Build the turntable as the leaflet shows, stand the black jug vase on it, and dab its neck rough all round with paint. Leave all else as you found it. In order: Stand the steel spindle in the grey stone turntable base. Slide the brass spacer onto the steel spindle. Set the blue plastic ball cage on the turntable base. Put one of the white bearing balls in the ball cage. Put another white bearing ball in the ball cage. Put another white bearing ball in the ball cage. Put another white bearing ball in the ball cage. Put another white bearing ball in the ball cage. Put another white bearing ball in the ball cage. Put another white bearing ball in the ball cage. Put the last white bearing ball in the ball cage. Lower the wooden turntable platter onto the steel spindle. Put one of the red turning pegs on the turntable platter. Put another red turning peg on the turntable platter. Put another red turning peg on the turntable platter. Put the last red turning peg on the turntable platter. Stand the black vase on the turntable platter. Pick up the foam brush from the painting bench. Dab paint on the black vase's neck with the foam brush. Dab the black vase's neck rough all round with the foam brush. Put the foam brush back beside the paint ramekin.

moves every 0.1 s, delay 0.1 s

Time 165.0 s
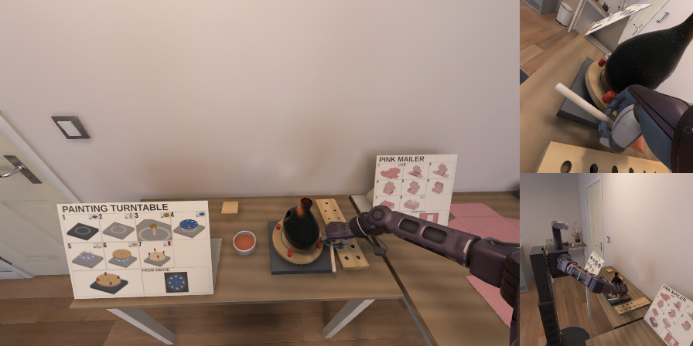C538 R557648327494600502406494533002t514527590i516546591m505538552r491536547l482535542e606572267

R480499477500520501500
R480500481500518501500
R479499484500515501500
R479499487499514501500
R480500489499514500500
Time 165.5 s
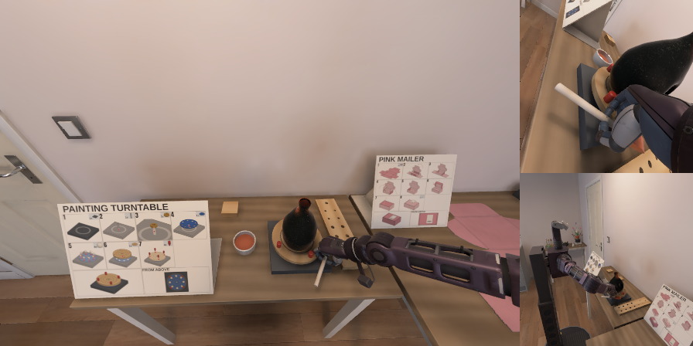C538 R548648317494600504421493561002t514527590i516546591m505538552r491536547l482535542e609570263

R475501490500520499500
R470500491501525499500
R474499495501525500500
R482498497501519501500
R491496490501508501500
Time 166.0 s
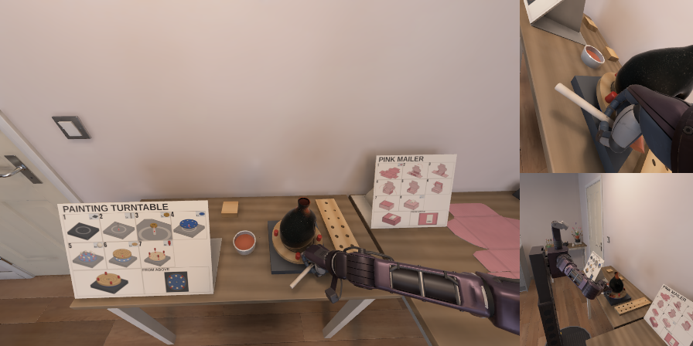C538 R536648312497600505448494585002t514527590i516546591m505538552r491536547l482535542e606582263

R497492481501499501500t502505499
R487483479499500504500
R472474485498505507500
R456472496497511512500
R448476508497515515500
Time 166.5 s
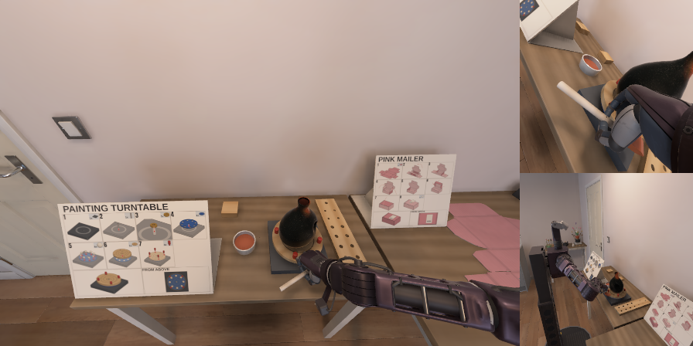C538 R527640305490599505455491589002t515527591i516546591m505538552r491536547l482535542e604584264

R445484518496518517500
R446490523496520518500
R447495527496520518500
R447498529497520519500
R449500532497520519500e450531517
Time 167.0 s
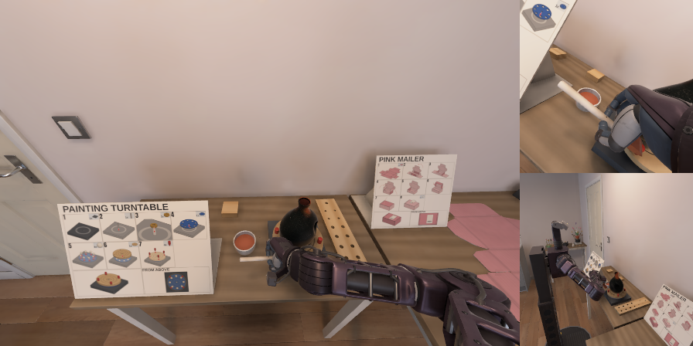C538 R499633315461592506490489599002t515527591i516546591m505538552r491536547l482535542e583602278

R451501534497521518500e449527514
R455501538497520517500
R460502539497518517500
R471504538498515514500
R482506534498512511500
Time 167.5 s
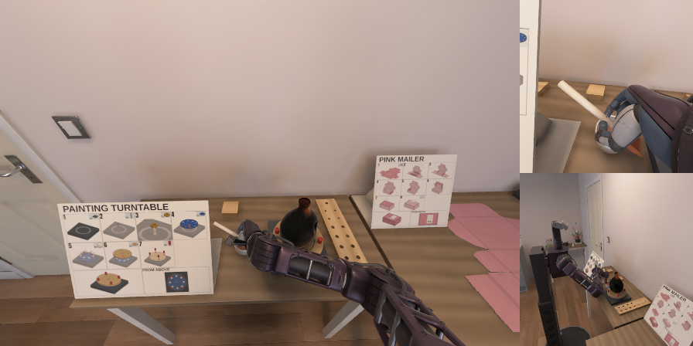C538 R476633334438577517526499597002t515527591i516546591m505538552r491536547l482535542e559613283

R492508523499507506500t500505498e485502503
R497510511e494501501
R499508503501501500500e499501499
hold
hold
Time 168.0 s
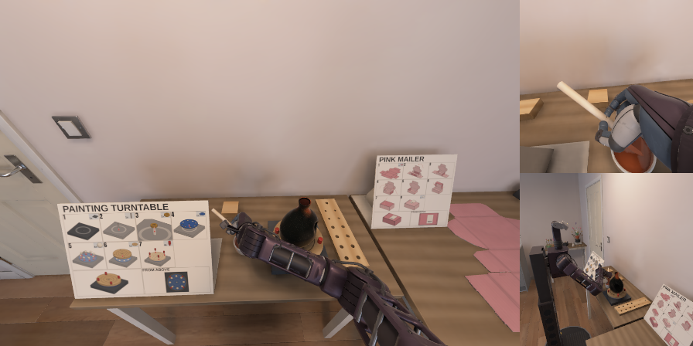C538 R472637342434572522535503594002t515527591i516546591m505538552r491536547l482535542e554614283

hold
R500507500500497500500
R500514501500494500500
R500519500
R499520499500498499500
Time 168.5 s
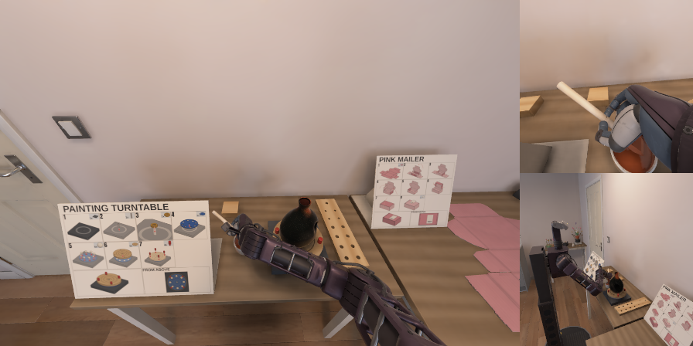C538 R472641343433572519530503595002t515527591i516546591m505538552r491536547l482535542e556615282

R499516499
R499510499
R499505499
R499500499
R499489500
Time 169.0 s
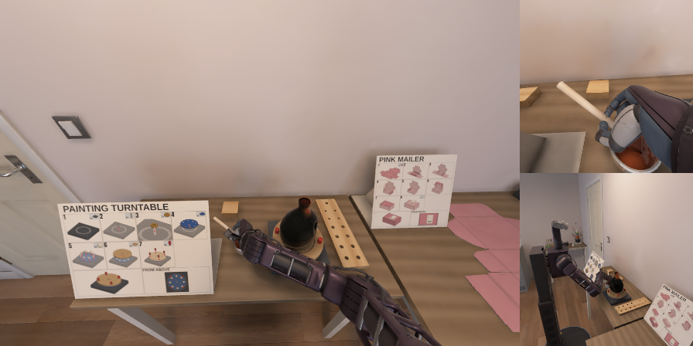C538 R472647342434573518530503595002t515527591i516546591m505538552r491536547l482535542e555616281

R500477501
R503468502498500499500e507486514
R509463505494501497500e508479520
R522458512487504494500e511468527
R533456518481506491500e515451535
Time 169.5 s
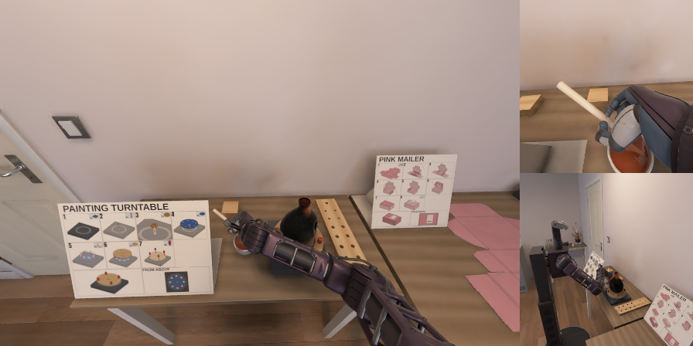C538 R475633344436575515531507595002t515527591i516546591m505538552r491536547l482535542e558607289

R539453521478506490500e519432539
R541453522477506489500e519418536
R542453522477506488500e514410529
R541454521478507489500e507408520
R538461514481506491500e503424510
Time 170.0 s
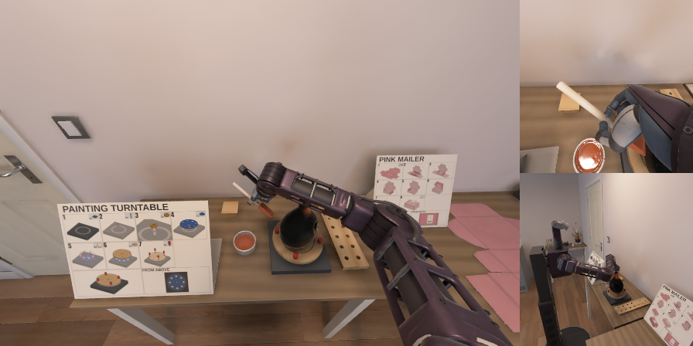C538 R496611354452587490545534583002t515527591i516546591m505538552r491536547l482535542e565568304

R533471507486504493500
R524484499492502496500e505469498
R515494494e509482496
R506499494
R501500496
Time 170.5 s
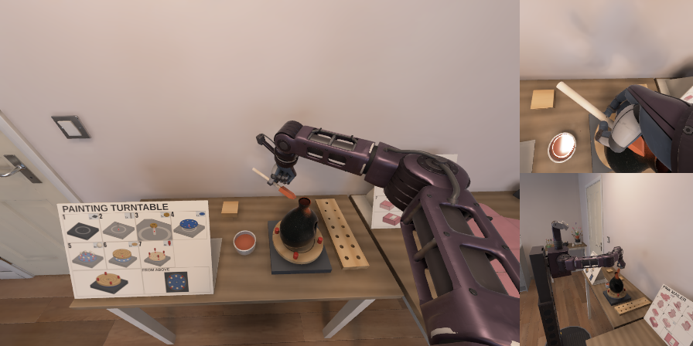C538 R510601356458588478552544573002t515527591i516546591m505538552r491536547l482535542e568552304

hold
hold
hold
R496499496501498499500
R496499493501495498500e500492499
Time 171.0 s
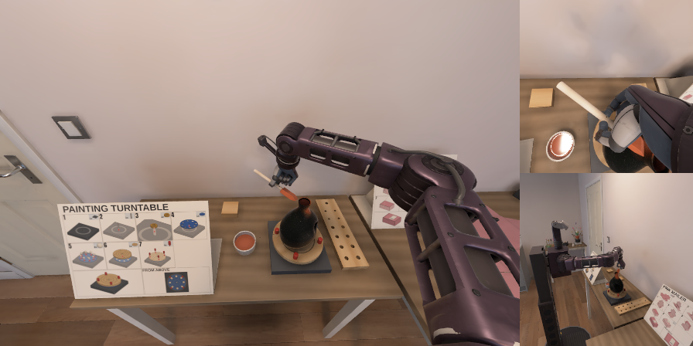C538 R510601355458588478552544573002t515527591i516546591m505538552r491536547l482535542e568552304

R501500491e506489496
R508501490e512489493
R508501492e509492495
R502500497
R493499503t500506497e495495501
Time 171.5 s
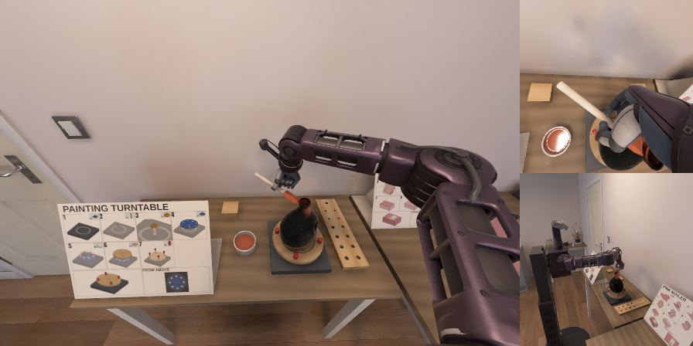C538 R512602352460589477550542576002t515527591i516546591m505538552r491536547l482535542e571547302

R487499505500497500500e489491503
R484502495501487500500e492487501
R484506482501477500500e499488498
R486508476500473500500e502494498
R490507478500476500500e504502499
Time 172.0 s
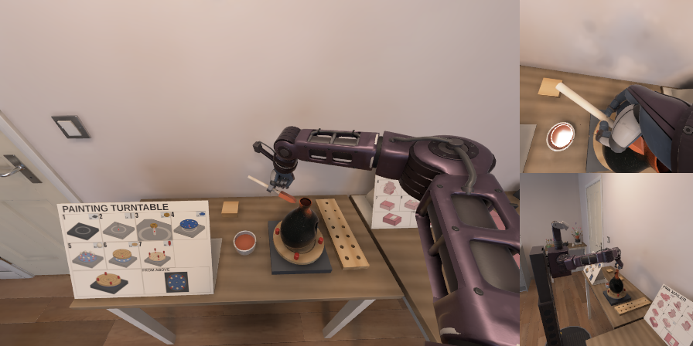C538 R506603348466589469532542585002t514528590i516546591m505538552r491536547l482535542e568543302

R500506485500485500500
R509504492
R509502496
R502500498
R492498500
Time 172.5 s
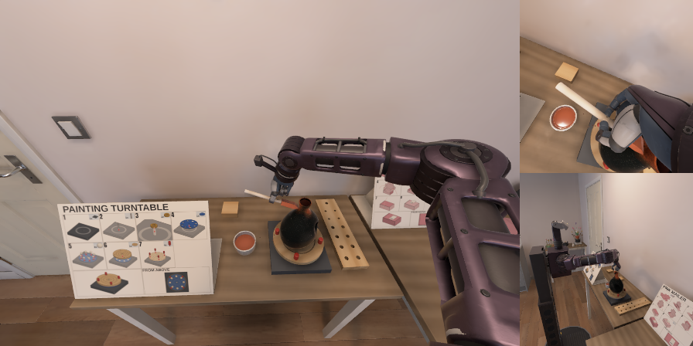C538 R507606343472589464516542589002t514528590i516546591m505538552r491536547l482535542e572544301

R486496500500498500500
R487493490500488500500
R492491478500477500500
R496489472500473500500
R500491475500476500500
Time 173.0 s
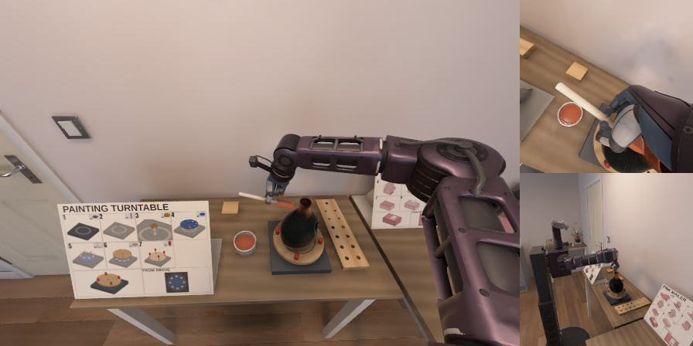C538 R504603338480589458497542591002t514528590i516546591m505538552r491536547l482535542e572544301

R505495486500485500500e510497494
R511500497
R509501501
R502500500
R493498498
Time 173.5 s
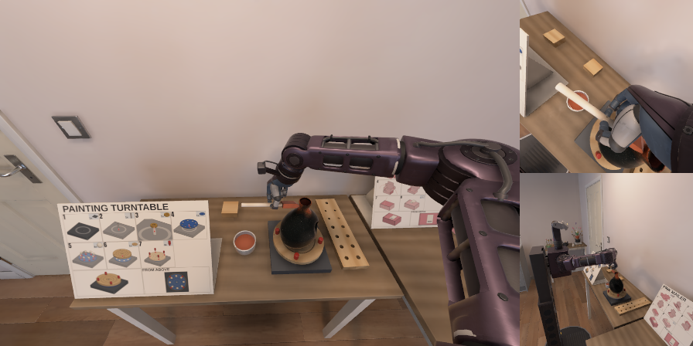C538 R507602334488589456481542589002t514528590i516546591m505538552r491536547l482535542e576543299

R487498495500498500500
R491502486500488500500
R499507476500477500500
R506509473500473500500
R508509477500475500500
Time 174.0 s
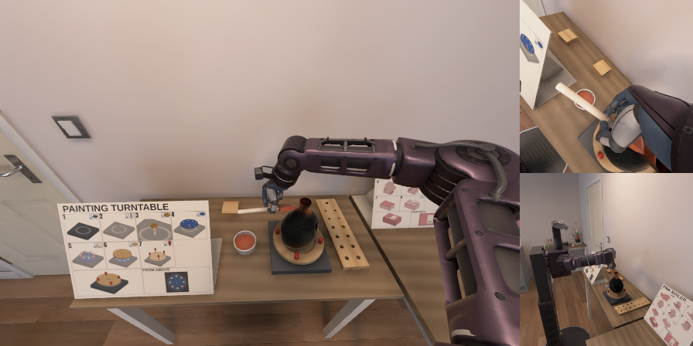C538 R505603327498589454463542583002t514528590i516546591m505538552r491536547l482535542e577545299

R510506489500485500500
R511504501
R508502504
R502500501
R493498496e495494502
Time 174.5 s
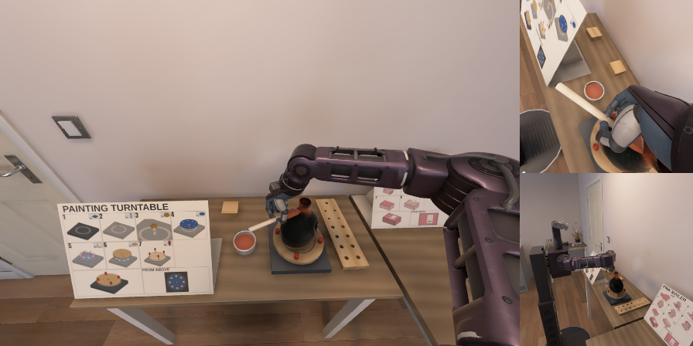C538 R510606324506589454448542575002t514528590i516546591m505538552r491536547l482535542e580548297

R489496491500498500500e493493503
R497493484500487499500
R509490479500476500500
R517489478500473500500
R517491483500477500500
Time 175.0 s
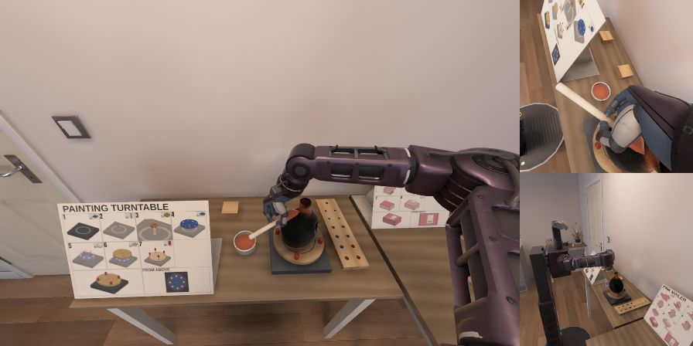C538 R511603318516589457433542562002t514528590i516546591m505538552r491536547l482535542e583546295

R513496495500486500500
R509500506499494500500
R505501507
R500501502
R495499494
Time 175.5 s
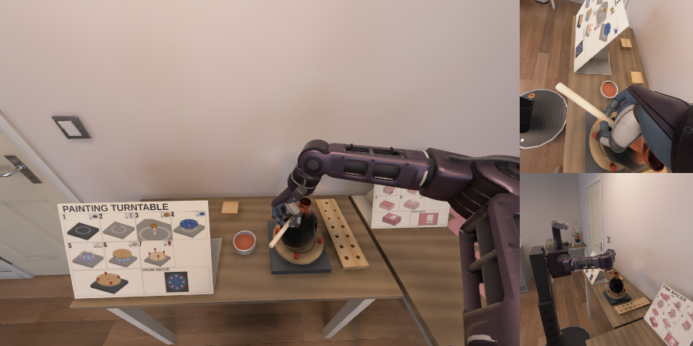C538 R517602317523589460424542549002t514528590i516546591m505538552r491536547l482535542e585547294

R493498488500498499500
R503502484500488499500
R516507484500477500500e510499492
R522509486500473501500e512497490
R521508490500475500500e508498493
